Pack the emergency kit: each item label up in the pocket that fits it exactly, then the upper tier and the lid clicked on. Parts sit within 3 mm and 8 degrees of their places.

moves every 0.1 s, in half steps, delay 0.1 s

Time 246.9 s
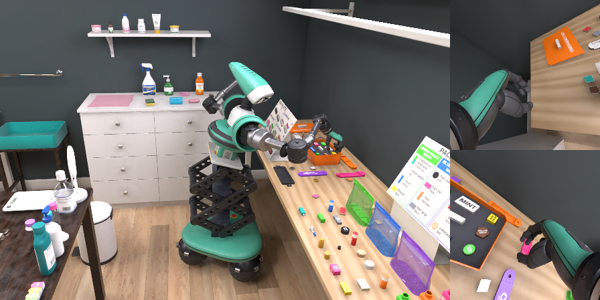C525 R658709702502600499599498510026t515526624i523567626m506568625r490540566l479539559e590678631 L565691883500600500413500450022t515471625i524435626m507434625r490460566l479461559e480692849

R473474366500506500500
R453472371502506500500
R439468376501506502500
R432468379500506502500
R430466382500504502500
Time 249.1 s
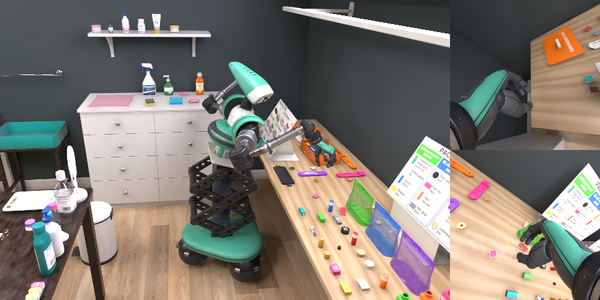C525 R621690624500600500600500499026t515526624i523567626m506568625r490540566l479539559e522679611 L564691884500600500414500450022t515471625i524435626m507434625r490460566l479461559e480692849

B500499530
B500499539
B501499548
B501499556
B501499563
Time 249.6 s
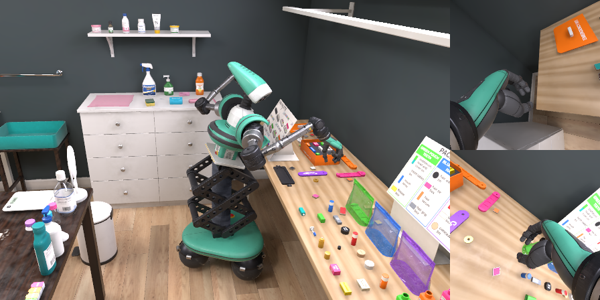C525 R635690639500600500599500512026t515526624i523567626m506568625r490540566l479539559e536679613 L544690889500600500421500439022t515471625i524435626m507434625r490460566l479461559e467692845

B500499570
B500499575
B500498580
B501498584
B501498587
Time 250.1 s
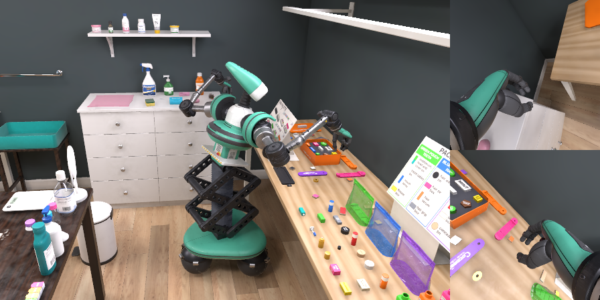C525 R655690674500600500593500537026t515526624i523567626m506568625r490540566l479539559e565679623 L504691893500600500439500421022t515471625i524435626m507434625r490460566l479461559e441692831

B501499588
B501499588
B501499588
B501498586
B501498583
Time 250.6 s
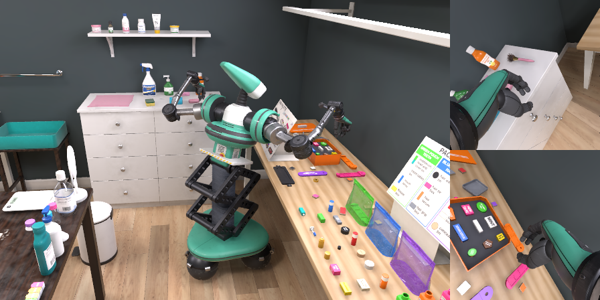C525 R667690721500600500577500564026t515526624i523567626m506568625r490540566l479539559e597679645 L456691884500600500466500406022t515471625i524435626m507434625r490460566l479461559e416692805

B500498578
B500499574
B500499568
B501499561
B501499553
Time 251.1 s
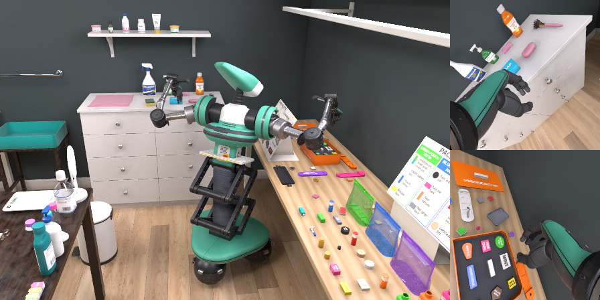C525 R666690762500600500558500582026t515526624i523567626m506568625r490540566l479539559e618679671 L420691864500600500492500400022t515471625i524435626m507434625r490460566l479461559e401692777

B501499545
B500499536
B500499526
B500500517
hold
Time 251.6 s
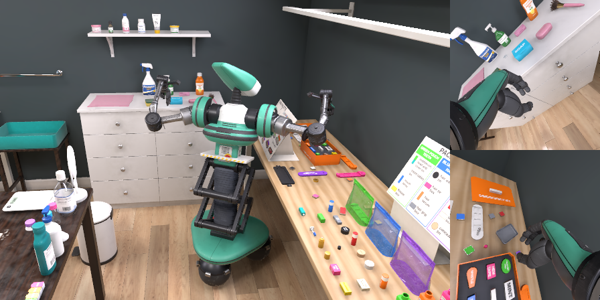C525 R661690782500600500546500589026t515526624i523567626m506568625r490540566l479539559e627679688 L404691851500600500505500400022t515471625i524435626m507434625r490460566l479461559e396692761

hold
hold
hold
R503498495
R511494472500506500500
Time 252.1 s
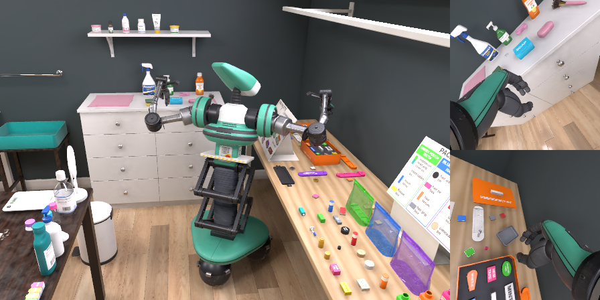C525 R661690784500600500546500589026t515526624i523567626m506568625r490540566l479539559e627679689 L403691850500600500506500400022t515471625i524435626m507434625r490460566l479461559e395692759

R525486432500512500500
R532478392500518500500e449502447
R532476374500522500500e438498442
R521478388500520500500e442498451
R510486424500512500500e460500470
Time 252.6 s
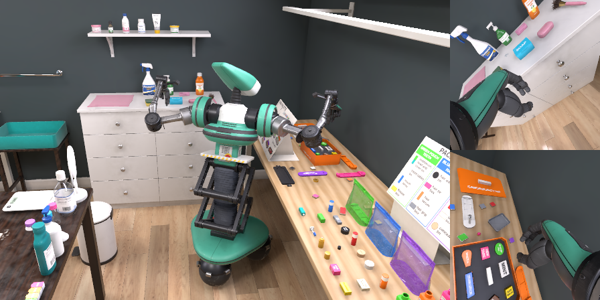C525 R667686762500600500557500582026t515526624i523567626m506568625r490540566l479539559e618679680 L403690850500600500506500400022t515471625i524435626m507434625r490460566l479461559e395692759

R504492468e482498488
hold
hold
R500500500
hold
R500496498e497488497 L500496500e500488492
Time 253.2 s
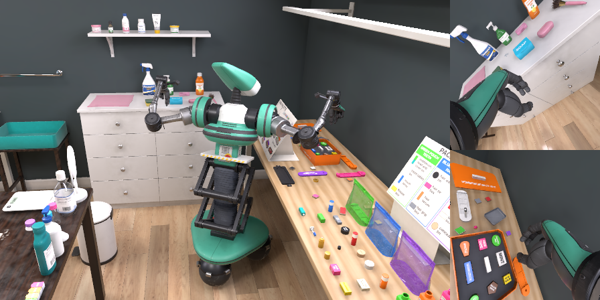C525 R668685755500600500560500580026t515526624i523567626m506568625r490540566l479539559e613679676 L403691850500600500506500400022t515471625i524435626m507434625r490460566l479461559e395692759

R499484498e490464489 L500484498e498456475
R499468498e488440483 L499468496502500499500e495422462
R499452496502502500500e488422481 L497452495e494400457
R499442496e492418484 L497442495e494396466
R499446498e495428486 L500446498e493408478
